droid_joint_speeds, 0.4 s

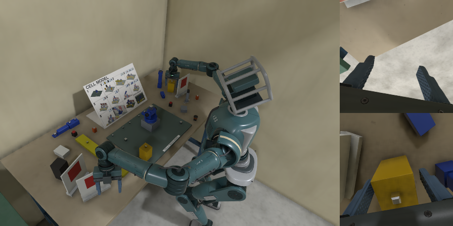R joints 101 52 -114 53 -75 82 -104, 551 -485 55, 0 0 -100, 97 23 0, 78. L joints 128 64 -131 75 -87 98 -54, 448 543 146, -15 25 -96, -85 -52 0, 75. Torso joints 290. Base. Camera 100 920 1029, 22 -72 -65, -93 -37 9

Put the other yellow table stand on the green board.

[0.00, 0.00, 0.00, 0.00, 0.00, 0.00, 0.00, 0.57, 0.00, 0.00, 0.00, 0.00, 0.00, 0.00, 0.00, 0.32, 0.000, 0.000, 0.000, 0.000]
